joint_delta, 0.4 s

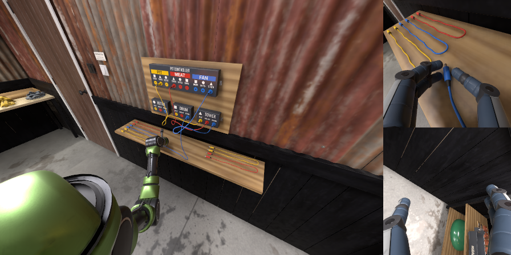R joints 6 -40 132 18 -63 27, 383 -244 738, 85 -24 -47, 23 -63 74, 126, tips 0 -75 146, 12 74 147, -12 74 147. L joints 33 24 90 21 -65 72, 667 616 879, 47 72 -51, 68 -66 -32, 15, tips 0 16 146, 12 -16 147, -12 -15 147. Torso joints 491. Base. Head 27 34. Camera 111 42 1515, 73 38 -57, 46 -89 0

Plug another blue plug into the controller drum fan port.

R500500500500500501500t500500500i500500500m500500500 L501499499501502498490t500495500i500505500m500504500
